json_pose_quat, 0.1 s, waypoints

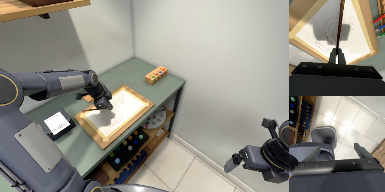R 241 -271 165, 0 0 -100, 0 -100 0, 110. L 471 291 77, 21 -18 -96, 94 32 14, 6. Base. Camera 51 17 627, 69 14 -71, 20 -98 0
{"right": {"position": [0.241, -0.271, 0.165], "rotation": [0.001, 1.000, 0.000, -0.001], "gripper": 0.110}, "left": {"position": [0.471, 0.291, 0.077], "rotation": [0.137, 0.583, 0.801, -0.013], "gripper": 0.006}, "base": [0.000, 0.000, 0.000]}

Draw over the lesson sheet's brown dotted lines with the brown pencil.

{"right": {"position": [0.241, -0.270, 0.165], "rotation": [0.000, 1.000, 0.000, -0.001]}, "left": {"position": [0.450, 0.239, 0.068], "rotation": [0.130, 0.464, 0.876, -0.039], "gripper": 0.000}}
